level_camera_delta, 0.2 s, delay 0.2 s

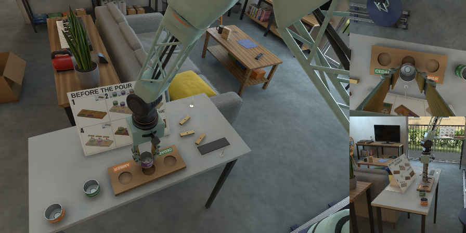R -57 788 482, 0 100 0, -90 0 -43, 56. Base. Camera 872, 6 73 68, 100 -8 0

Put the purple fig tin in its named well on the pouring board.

R511501478500500500490 B500500500
